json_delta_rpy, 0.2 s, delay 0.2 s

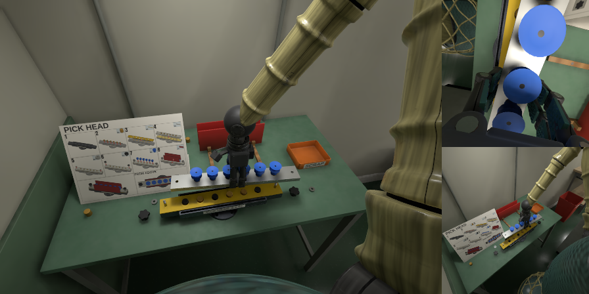R 533 -250 996, 0 1 -100, 96 -27 -1, 56. Base. Head -22 44. Camera 126 -32 1576, 67 -27 -70, -38 -93 0

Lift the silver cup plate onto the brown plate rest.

{"arm": {"position": {"x": 24.4, "y": -27.2, "z": -7.6}, "rotation": {"roll": 0.0, "pitch": -0.2, "yaw": -4.0}, "grip": 0.41}}
